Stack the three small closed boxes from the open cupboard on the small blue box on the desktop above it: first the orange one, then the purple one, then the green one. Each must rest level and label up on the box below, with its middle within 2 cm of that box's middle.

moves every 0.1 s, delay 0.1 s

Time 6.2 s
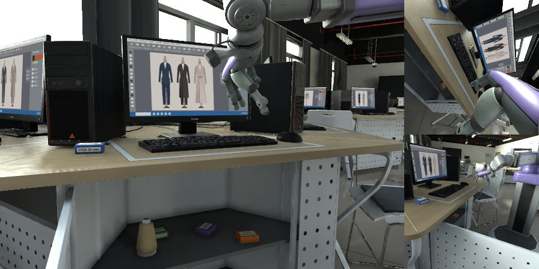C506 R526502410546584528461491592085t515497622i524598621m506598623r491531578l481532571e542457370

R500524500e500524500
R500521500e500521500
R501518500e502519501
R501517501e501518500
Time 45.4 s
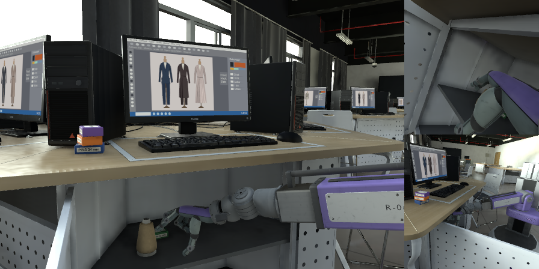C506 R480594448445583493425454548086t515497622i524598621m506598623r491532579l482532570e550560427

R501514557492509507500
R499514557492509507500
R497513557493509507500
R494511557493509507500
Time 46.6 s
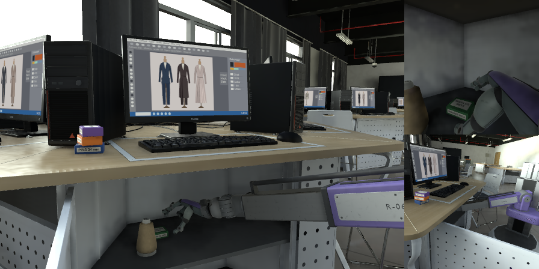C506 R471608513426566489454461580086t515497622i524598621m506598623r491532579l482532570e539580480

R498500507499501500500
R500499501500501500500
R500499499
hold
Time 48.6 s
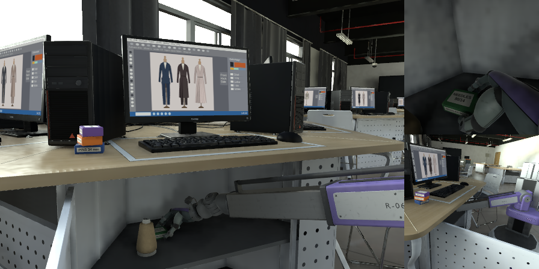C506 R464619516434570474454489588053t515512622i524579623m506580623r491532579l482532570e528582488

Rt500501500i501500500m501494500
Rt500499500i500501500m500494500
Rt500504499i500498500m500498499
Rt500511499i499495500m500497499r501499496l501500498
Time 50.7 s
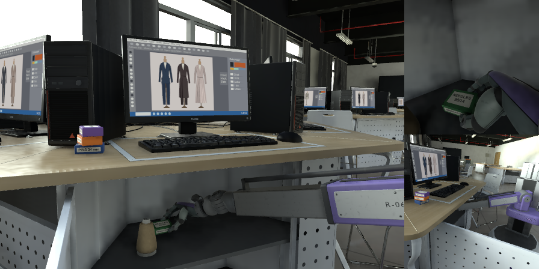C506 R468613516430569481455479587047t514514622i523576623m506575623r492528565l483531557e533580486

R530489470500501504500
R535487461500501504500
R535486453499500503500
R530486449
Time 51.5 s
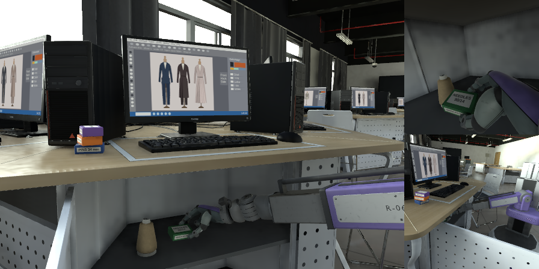C506 R489602479427566480457479588047t514514622i523576623m506575623r492528565l483531557e556570449

R497481443496498495500
R495481443496499495500t502516497i500493499r500500498
R492480444497499495500
R490481444497500496500
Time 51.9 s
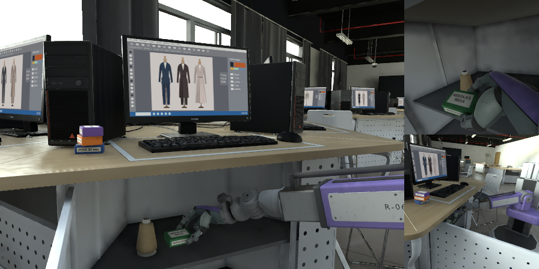C506 R487595456432570476455486588047t515514622i524576623m506575623r492528564l483531557e555561430

R488480445498501497500
R487479444498502497500
R485476445499503498500
R484475446500503499500
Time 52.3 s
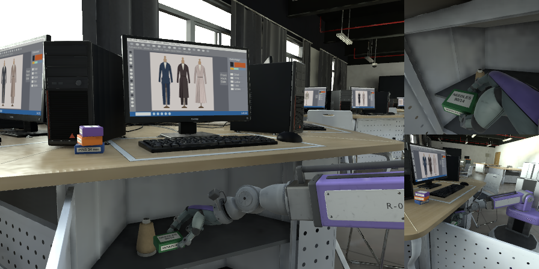C506 R482587434435572477457490589047t515514622i524576623m506575623r492528564l483531557e551552410

R484474448500504500500
R484473449500504500500
R485471450501504500500
R485469451501504500500
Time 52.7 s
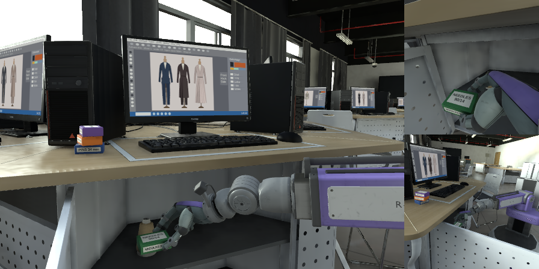C506 R476576413434573481462489592047t515514622i524576623m506575623r492528564l483531557e546543391

R488467452500505500500
R490463453500505501500
R494459457501504502500
R497455462501503502500
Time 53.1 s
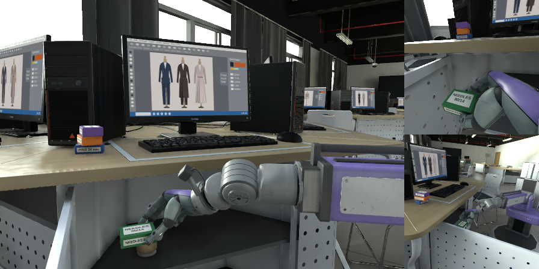C506 R472563396433573486468488594047t515514622i524576623m506575623r492528564l483531557e542535377

R497449472500503502500
R495445482500502502500
R492442493500502502500
R490443503500502502500
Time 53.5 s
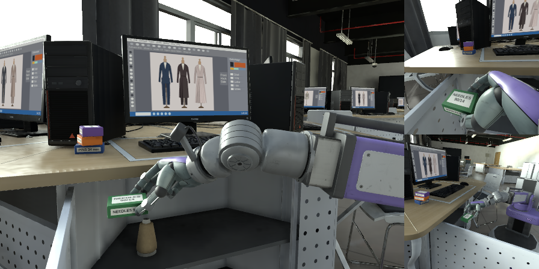C506 R470542386431571490472486595047t515514622i524576623m506575623r492528564l483531557e540520366

R485446515500502502500
R481450525500502502500
R477457534499502501500
R476463540499502501500
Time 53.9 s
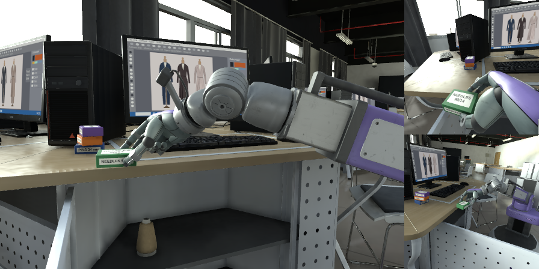C506 R462519395429570492475487596047t515514622i524576623m506575623r492528564l483531557e531498371

R474469544500502501500
R474472547500503501500
R473475548
R473477548499502501500
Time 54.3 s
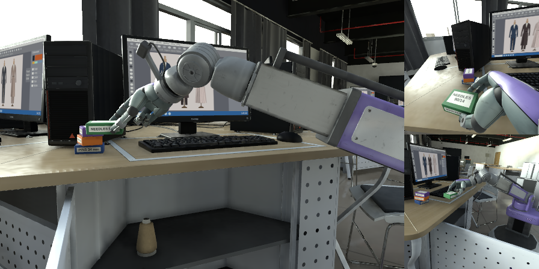C506 R451508413429570493478487597047t515514622i524576623m506575623r492528564l483531557e519488386

R473479549499503501500
R473481550
R472484550500503501500
R472488550500503501500
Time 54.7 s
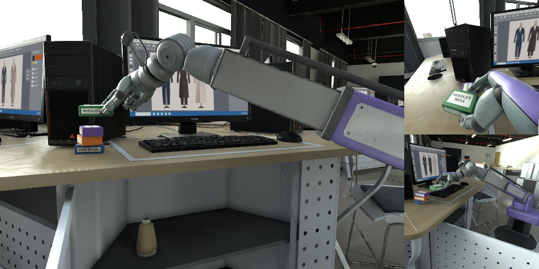C506 R440500433428570494481488597047t515514622i524576623m506575623r492528564l483531557e506480403

R475496544499503500500
R480503537499503500500t503516497
R486510525
R493514514500502501500
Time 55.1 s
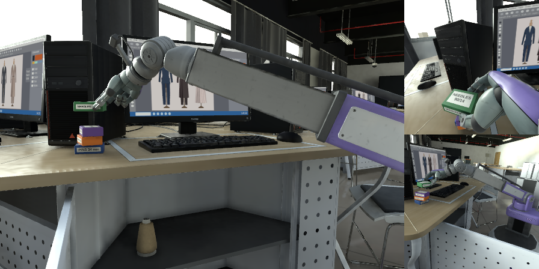C506 R431501448428570496484490598047t516514622i524577623m506575623r492528564l483531557e496480415

R498510505
R500503501
R501499500
Rt500515497i499492500
hold
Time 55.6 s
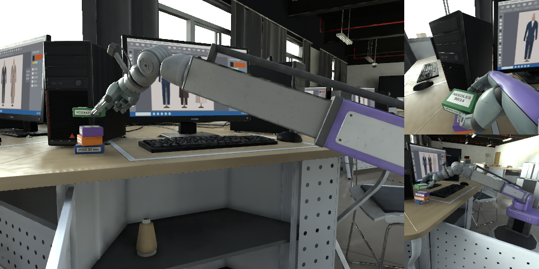C506 R430504450428569497485490598047t516514622i524577623m506575623r492528564l483531557e495483416

R501502501500499500500
R502509503500498499500
R502514504500497499500
R502513503
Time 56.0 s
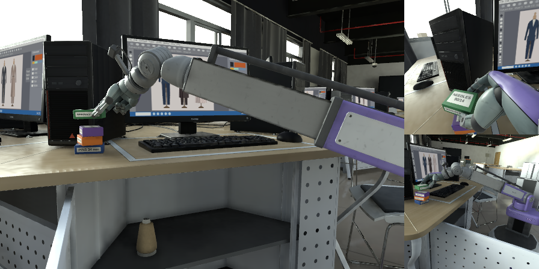C506 R430507450429570495484490598046t516514622i524577623m506575623r492528564l483531557e496485418

R501509502
R501505501500499500500
R501503500
hold
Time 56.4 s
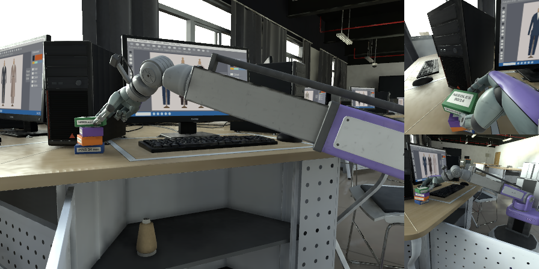C506 R430511451429570494482490598046t516514622i524577623m506575623r492528564l483531557e496488419

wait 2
Rt500508499i500496500m500496499r500500499
Rt499500500i500499500m500499500r500500499
Rt500499500i500501500m500501500r499500500
Rt500499500r499500500
Rt500499500i500501500m500501500r500500499
Rt500499500i500501500m500501500r501500500
Rt500495500i500505500m500505500
Rt500492499i500509499m500510499r499501505l500500506
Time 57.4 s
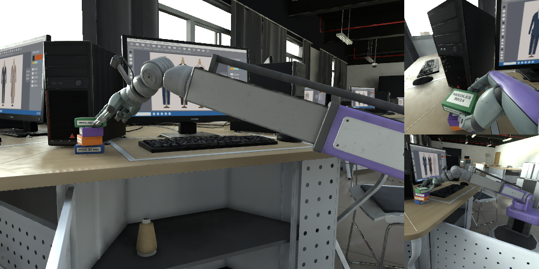C506 R430511451429570494481490598053t516511623i524580623m506578623r493528564l483531557e496488419

Rt499491499i500511499m500512499r499501506l500500509
Rt499491500i500511499m500512500r499503507l499500510
Rt499491500i500510498m500511500r499502507l500501505
Rt500490500i500509498m500511500r499501506l500501504
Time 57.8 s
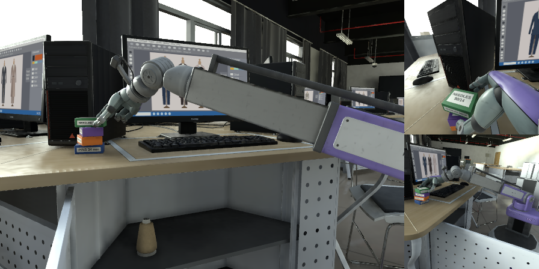C506 R430511451429570494481490598075t515501622i524592622m506591623r492530572l482531565e496488419

Rt500490500i500509498m500511500
Ri500507498m500509500r500500502l500501502
Rl500501502
R501498500r500501501
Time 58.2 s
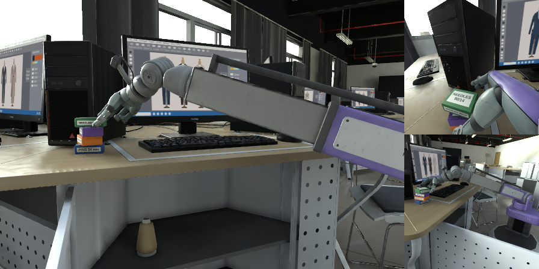C506 R430511451429570494481490598093t515490622i524602619m507604623r491531577l482532568e496488419

R502493500
R503486499i500501500l500500501
R510474496
R518464492
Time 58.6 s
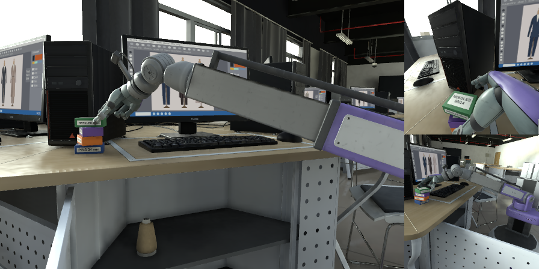C506 R432506450429570494481490598093t515490622i524603619m507605623r491532578l482533569e497484418

R528462489l500500501
R534467486
R540475483
R543482481500499500500
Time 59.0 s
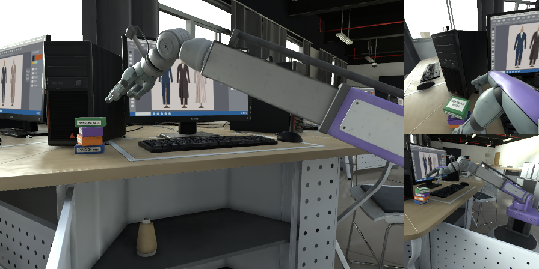C506 R445493445429570494482490598093t515490622i524604619m507605623r491532578l482533570e509473413

R540489483
R532493487
R520496492
hold
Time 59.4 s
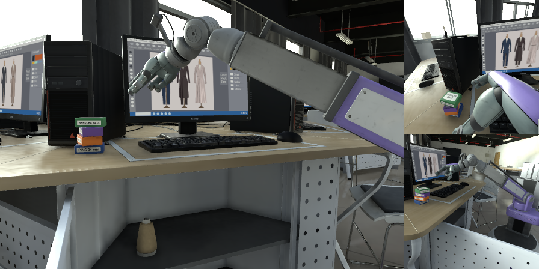C506 R457489440429570494481489598093t515490622i524604619m507605623r491532578l482533570e520471409

hold
hold
hold
hold
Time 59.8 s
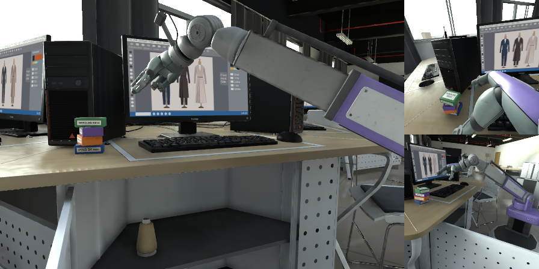C506 R458489439429570493481490598093t515490622i524604619m507605623r491532578l482533570e522471408

R500500500
hold
hold
hold
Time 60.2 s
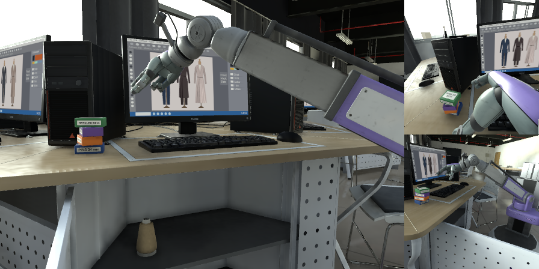C506 R458490439429570493481490598093t515490622i524604619m507605623r491532578l482533570e522471408

hold
hold
hold
hold
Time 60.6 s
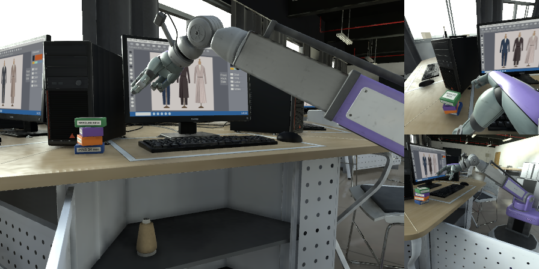C506 R458490439429570493481490598093t515490622i524604619m507605623r491532578l482533570e522471408

done
